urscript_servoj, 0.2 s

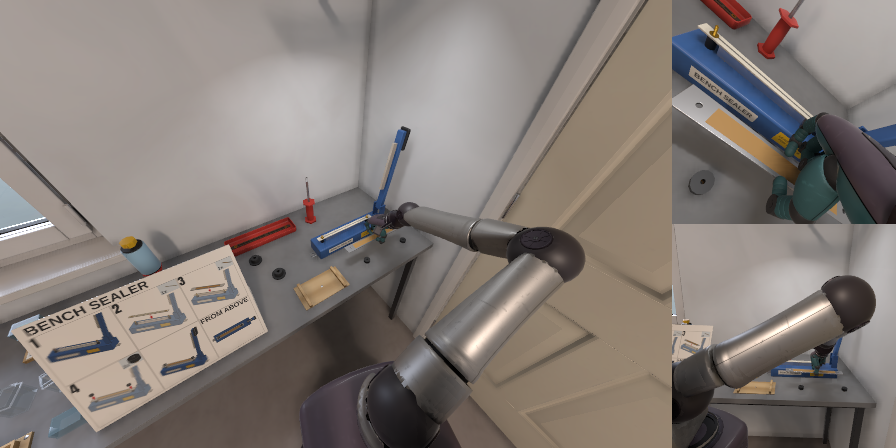R joints 72 60 63 93 -47 26 -20, 586 -207 808, 5 -3 -100, 95 30 4, 15, tips 17 25 107, 17 67 108, 7 45 63, -10 43 56, -22 42 51. Torso joints 568. Base. Camera 21 127 1460, 71 -22 -67, -29 -96 0
servoj([1.2489, 1.0417, 1.0940, 1.6263, -0.8151, 0.4566, -0.3435])
rq_move(214)
set_thumb([0.017, 0.025, 0.107])
set_index([0.017, 0.067, 0.108])
set_middle([0.007, 0.045, 0.063])
set_ring([-0.010, 0.043, 0.056])
set_little([-0.022, 0.042, 0.051])
set_torso([0.568])
set_base([0.000, 0.000, 0.0000])

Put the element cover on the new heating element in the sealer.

servoj([1.0763, 0.9399, 1.0339, 1.5998, -0.8326, 0.4341, -0.1927])
rq_move(254)
set_thumb([0.017, 0.030, 0.105])
set_index([0.018, 0.060, 0.106])
set_ring([-0.011, 0.043, 0.055])
set_little([-0.022, 0.042, 0.050])
set_base([0.000, 0.000, -0.0002])
